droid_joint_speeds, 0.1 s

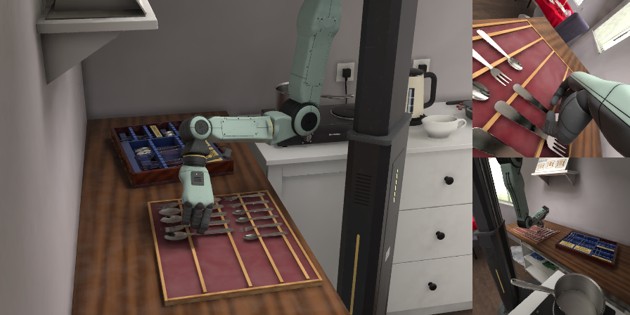R joints -59 3 97 29 -82 -75, 232 436 36, 17 6 -98, -65 76 -7, 6, tips 22 38 129, 24 74 130, 8 52 89, -13 48 79. Torso joints 820. Base. Camera -508 1581 813, 44 -81 -39, -88 -48 0

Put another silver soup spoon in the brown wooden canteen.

[-0.01, -0.02, -0.15, 0.01, 0.15, -0.08, 0.96, 0.000, 0.000, 0.000, 0.000, -0.011, 0.000, 0.000, 0.000, 0.000, 0.000, 0.000, 0.000, 0.000, 0.000, 0.000, 0.00]
